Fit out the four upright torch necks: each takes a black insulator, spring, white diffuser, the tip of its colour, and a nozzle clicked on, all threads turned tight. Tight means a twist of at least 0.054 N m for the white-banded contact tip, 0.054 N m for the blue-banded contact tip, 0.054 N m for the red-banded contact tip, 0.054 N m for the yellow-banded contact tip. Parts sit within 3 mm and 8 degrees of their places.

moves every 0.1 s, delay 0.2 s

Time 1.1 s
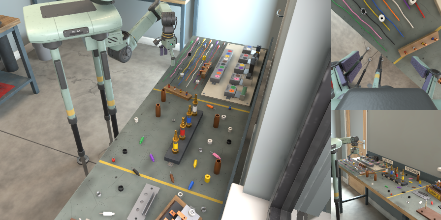C540 R504717619500600500539500408120e488678706

hold
R500497500
R500490500e500491500
R500482500e500482500
R500478500e500478500
R500481500e500480500
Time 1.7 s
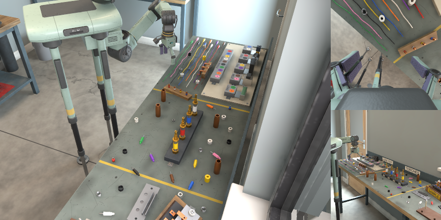C540 R504712619500600500539500408120e488674705

R500487500e500484500
R500495500
hold
hold
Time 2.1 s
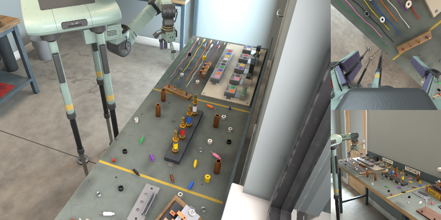C540 R504707619500600500539500408120e488667706

hold
hold
R506504511500500500460
R512509524500500500460
R517514535500499500460
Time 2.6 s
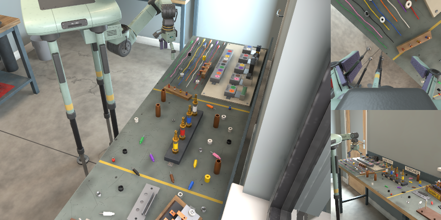C540 R504707620500600500539500408120e487668707

R520516540500499500460
R521517543500499500460e480523527
R522517544500499500460e471510525
R522516544501499500460e471505521
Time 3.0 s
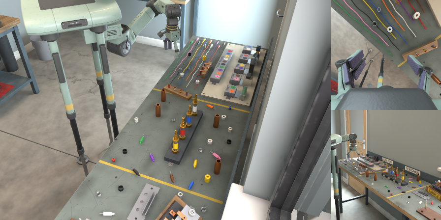C540 R513714638500600499540500408093e480679718

R521516543501498500460e472502517
R522517543501498499462e473501515
R523518545e477507514
R522517544500499499500e483514512
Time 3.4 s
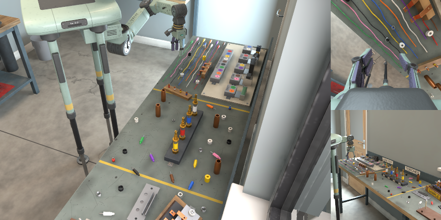C540 R521720654499600500542500409060e468680726

R522517543500499500500e486513510
R522517544501499500500e485500506
R521516543501499500500e488498504
R521517542501498499500e493506504
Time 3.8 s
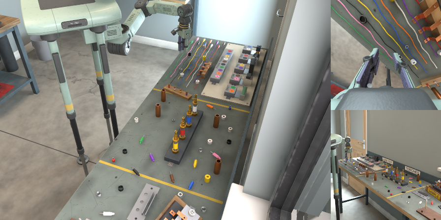C540 R531729676499600499543500410036e461684730

R521519540
R516518531
R511516520
R505510509
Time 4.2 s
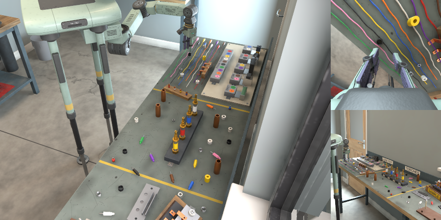C540 R539737693500600500545500411036e459689732

R502503502
hold
hold
hold
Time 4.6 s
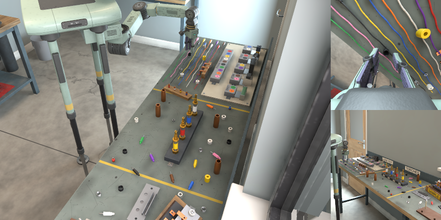C540 R540739695500600500545500411036e459690732

hold
R500507500
R500513500
R500516500499499500500
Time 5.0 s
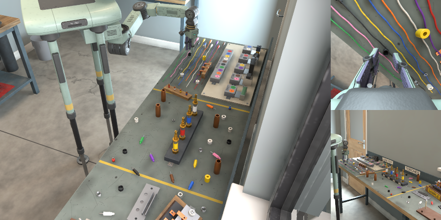C540 R540741695500600500545500411036e459690732

R500513500499499500479
R500509500500500500500
R500504500
hold
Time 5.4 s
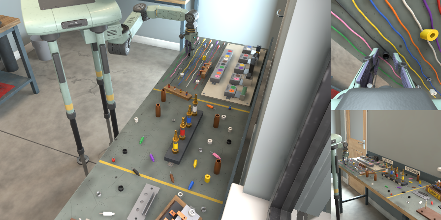C540 R540746695500600500546500411032e459693733

hold
hold
hold
R500500500500500500495
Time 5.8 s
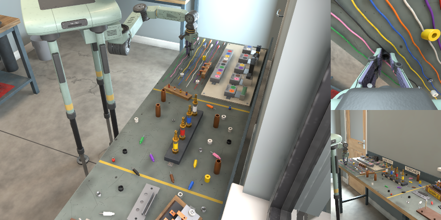C540 R540746695500600500545500411019e459693733

hold
hold
R500487500
R500472500
R500459500
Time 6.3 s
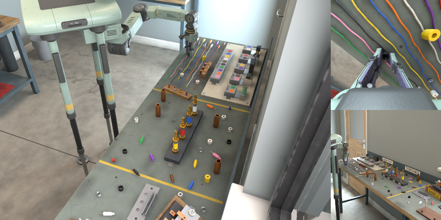C540 R541742695500600500545500411019e459693733

R500452500
R500449500
R500449500
R500450500
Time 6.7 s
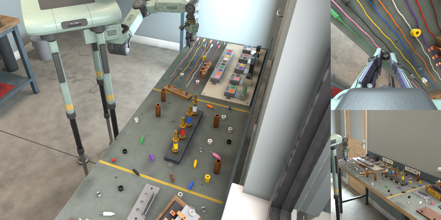C540 R540725695500600500545500411019e459683730

R500452500
R500461500
R500472500
R501486501
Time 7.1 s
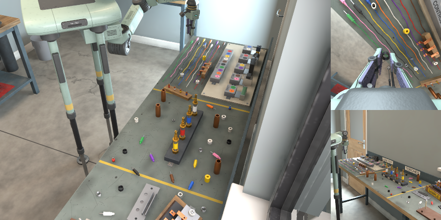C540 R540704695500600500545500411019e461674726

R500496500
R500500500
hold
hold
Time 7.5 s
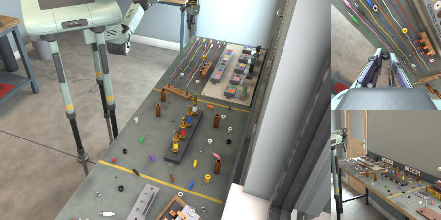C540 R540701695500600500545500411019e461672725

B499498495
B498493485
B497488473
B495484463
B493480454
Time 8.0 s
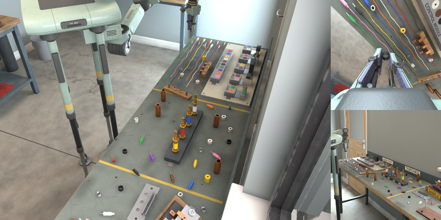C540 R543701686500600499542499409019e466672719

B492477446
B491474438
B490471432
B489469427
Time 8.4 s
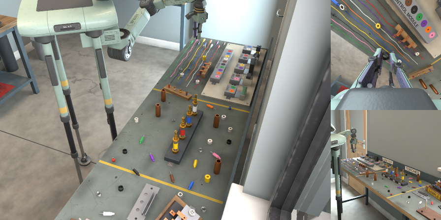C540 R550701655500600500529500404019e480672694

B488468425
B488467422
B488467422
B488468425
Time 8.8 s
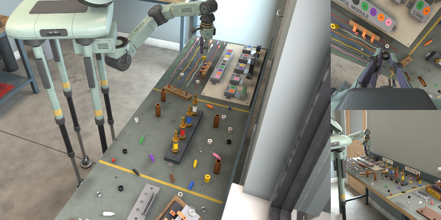C540 R553701603500600500508500400019e493672655

B489469428
B490471432
B491475440
B492477446
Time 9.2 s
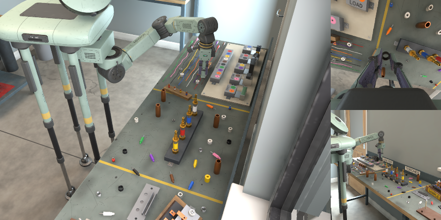C540 R543701550500600500485500401019e497672616

B494481456
B495485466
B497489475
B498494486
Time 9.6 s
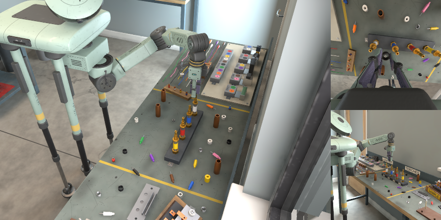C540 R530701516500600500471500404019e494672591

hold
hold
hold
hold
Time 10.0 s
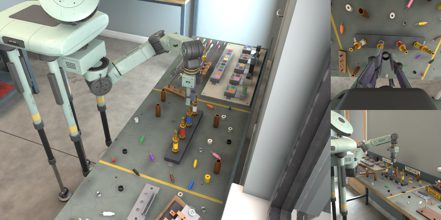C540 R527701509500600500467500406019e494672587

hold
hold
R501498505
R503495510
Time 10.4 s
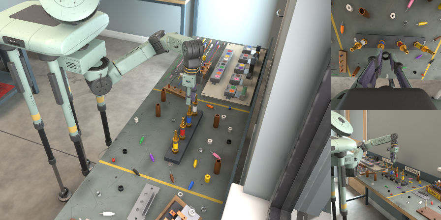C540 R527701509500600500467500406019e494672587

R503494511
R503495509500499500500
R502498506
hold
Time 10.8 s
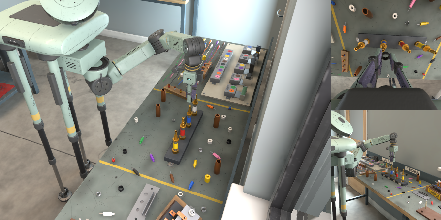C540 R528699513500600499468500405019e493672589

R500500500
hold
R500501500
R500507500
R500515500500500499500
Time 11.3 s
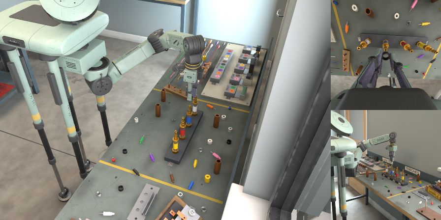C540 R528699514500600500468500405019e492672590

R499521500500500498500
R499525500499500497500
R499525500498500496500
R499523500498500495500
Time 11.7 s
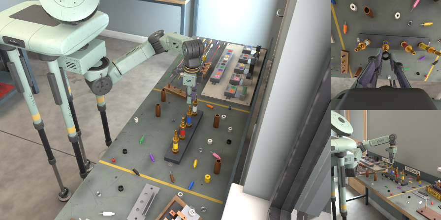C540 R528706514502600500468500405019e493676593

R499518501498500495500
R498513501498500496500
R499508501499500498500
R500505500
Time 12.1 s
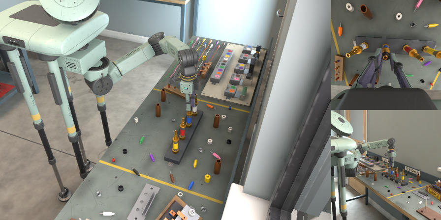C540 R527715514510599497468500405019e492680598

R501504499
R502502499501500502500
R502501499502500506500
R502502499503500509500
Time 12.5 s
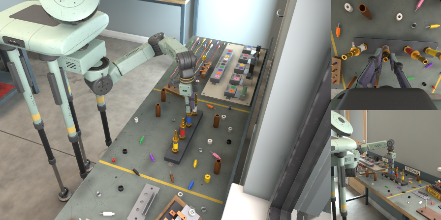C540 R528717514509600497468500405019e492681597

R501502499502500507500
hold
hold
R500503500
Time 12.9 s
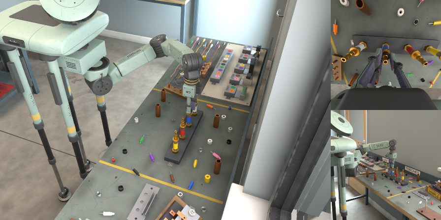C540 R528717514500600500468500405019e494681594

R500506500
R500506500
R500504500
hold
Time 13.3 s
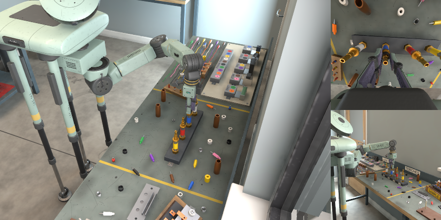C540 R528719514500600500468500405019e494682594

R500501500
hold
hold
R500500500500500500510
R500500500500500500507
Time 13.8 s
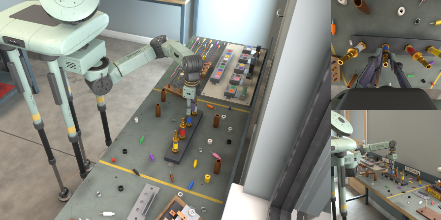C540 R528720514500600500468500405019e494682594

hold
hold
R500493500500501500510
R500480500
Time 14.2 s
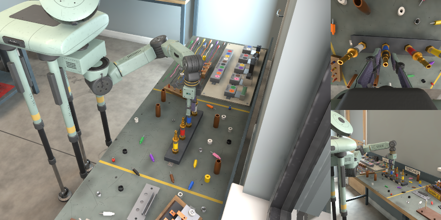C540 R528720514500600500468500405026e494682594

R499466500500504500500
R499455499500508500500
R491459495501512500500
R476474488501514500500
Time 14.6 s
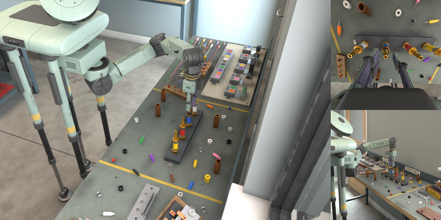C540 R528704513500600500460500408036e494677592

R465494482500515500500
R459511479500516500500e502501496
R459521480500516500500
R457524479500516501500
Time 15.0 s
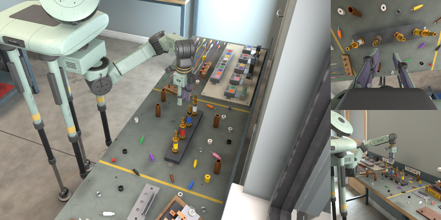C540 R515702507500600500443500418036e494674588

R458524479500516501500
R458525479500516501500
R460523480500515500500
R458523479499515501500
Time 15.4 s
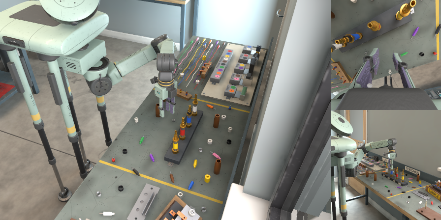C540 R497712498500600501425501434036e497678584

R458524479500516501500
R459524479500516501500
R459523479500515500500e507503471
R459523480499515500500e506503470
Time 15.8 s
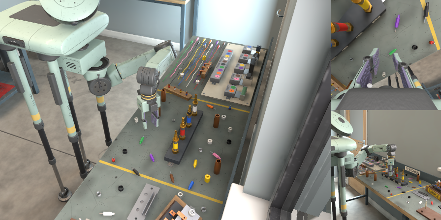C540 R479723488500600501412501453036e501681573

R459523480499515501500e505504466
R460523480500515501500
R466523483500512501500
R477521488499508501500
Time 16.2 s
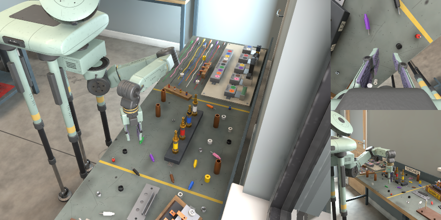C540 R461733480501600501403501475036e504682558

R488515494499504501500
R495507498
R499501499500500500500
hold
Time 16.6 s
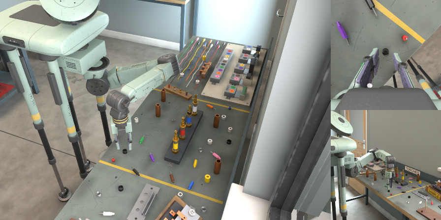C540 R455739476500600500402500482036e504684552

hold
R502507501
R502515501
R501516501
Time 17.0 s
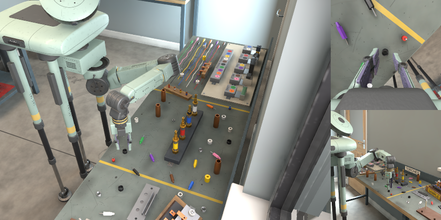C540 R455740476500600500402500482036e504685551

R500514500500500500479
R500508500
R500504500
hold
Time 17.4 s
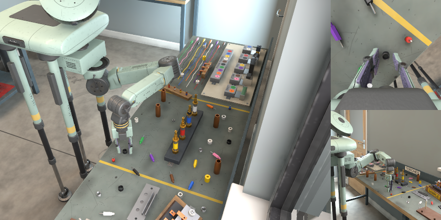C540 R455746476500600500402500482032e505687551

hold
R500500500
hold
R500500500500500500495
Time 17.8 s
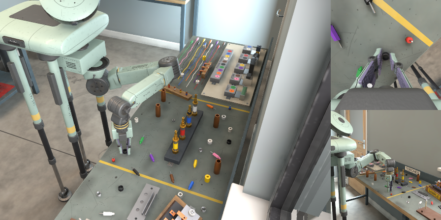C540 R455746476500600500402500482019e505688552

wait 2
R500487500
R502472500500498500500
R508461499500493500500
R516457499500489500500
R526458498500486500500
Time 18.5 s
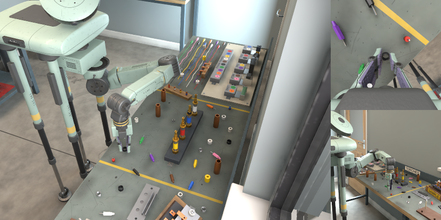C540 R456738476500600500402500480019e504683553

R534463497500484500500
R540469496500484500500
R543473496500484499500
R546475496501483499500e494486508
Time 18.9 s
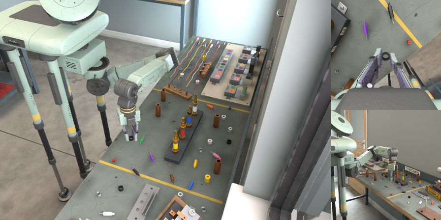C540 R468721475499600500409499460019e502677558

R547477496500483499500
R546478496500483499500
R547478496500483499500
R546478496500484499500
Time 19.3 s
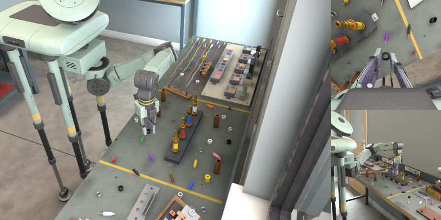C540 R487711474500600500421500438019e500672560

R544480496500485499500
R537484496500489499500
R526488497500494499500
R514494498
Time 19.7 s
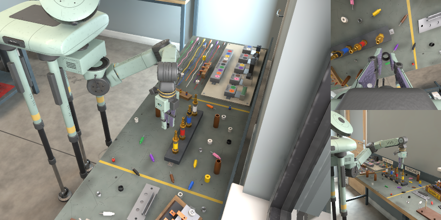C540 R508701472499600500439500421019e498669557

R505498499500499499500
hold
hold
R499508500
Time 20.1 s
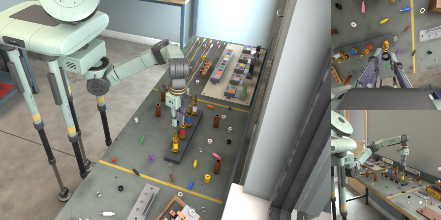C540 R512699472500600500441500420019e498668556

R499516500499500499500
R499522500498500498500
R499524501498500498500
R499525501497500497500
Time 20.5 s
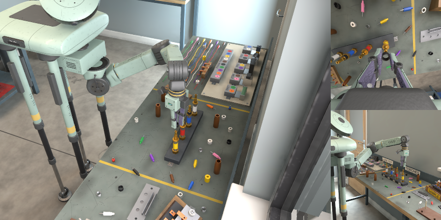C540 R511705472502600499440500420019e499671558

R499524500497500496500e502507513
R499518501497500496500
R498512501497500497500
R499508501
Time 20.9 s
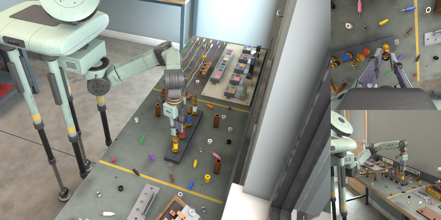C540 R511714472507600495440500420019e500674563

R500505500
R501504499501500501500
R502502498502500502500
R502502498504500505500
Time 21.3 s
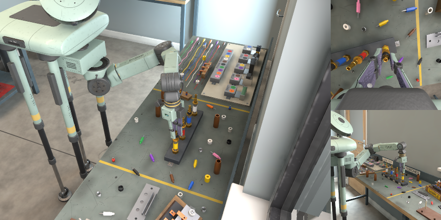C540 R511717472509599493441500420019e501675564

R501502499505500507500
R501502499504500505500
hold
hold
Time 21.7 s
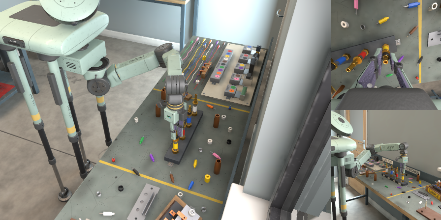C540 R511718472501600499441500420019e502676560

R500503500
R499506500
R499506500
R500504500
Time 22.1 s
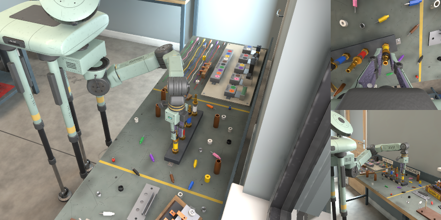C540 R511719472500600500441500420019e502677560

R500503500
hold
hold
R500501500500500500510
